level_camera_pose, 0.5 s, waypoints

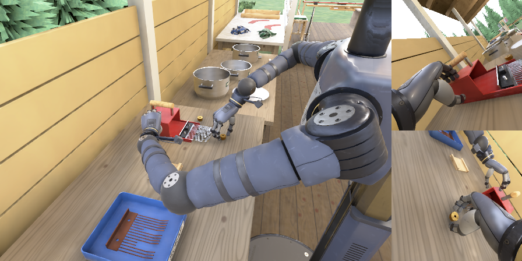R 116 606 833, -2 100 -1, -88 -3 -48, 36, tips 15 21 124, 24 73 125, 6 72 125, -10 40 66, -22 39 60. L -159 561 844, -5 69 72, 4 72 -69, 48, tips 15 -15 124, 21 -78 125, 4 -78 125, -13 -79 122, -28 -81 110. Base. Camera 628, 0 57 82, 100 0 0
R529651458498600499412497452036t500500500i500500500m500500500r500500500l500500500 L460640461495569572504572431048t500500500i500500500m500500500r500500500l500500500 B500500500

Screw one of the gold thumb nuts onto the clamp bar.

R529652459498600498412497452018t500509500i500490500m500490500 L460644461495572569505569428033i501501500m501518496
